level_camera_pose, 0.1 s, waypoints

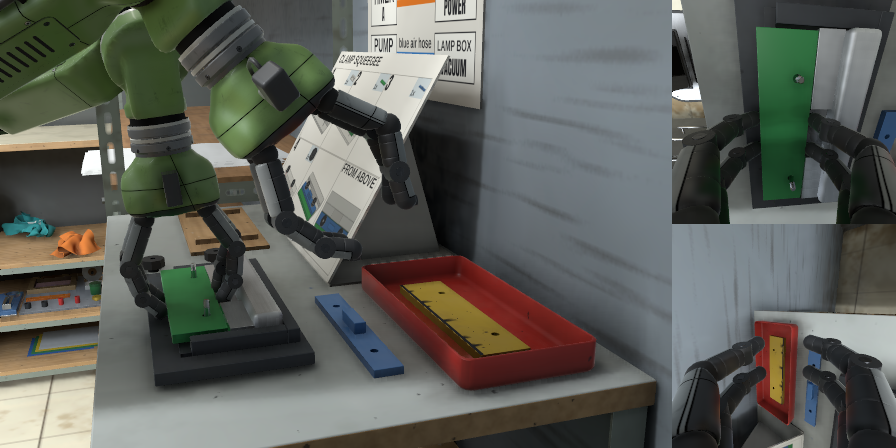R 22 131 533, 63 78 4, -74 62 -27, 39, tips 18 -27 147, 18 28 147, -18 28 147, -18 -28 147. L -156 250 697, 10 100 2, 95 -10 29, 47, tips 18 32 146, 18 -32 147, -18 -32 147, -18 32 147. Base. Camera 1155, 0 25 97, 100 2 0
R506533383563578504426562473039t500500500i500500500m500500500r500500500 L461563424510600502595490529047t500500500i500500500m500500500r500500500 B500500500

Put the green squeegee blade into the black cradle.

R506533383563578504426562473042 L461563424509600503595490529047t500501500 B499500500
